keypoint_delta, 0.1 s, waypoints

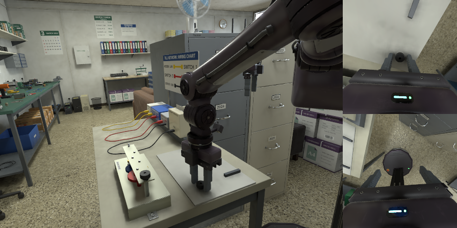R 349 157 861, 0 100 0, 57 0 82, 110. L 66 349 482, 0 100 0, 62 0 -79, 39. Base. Camera 372, -2 27 96, 100 5 0

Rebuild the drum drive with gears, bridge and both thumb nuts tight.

R500500500501500500501500500 L500503500499500500501500502 B500500500
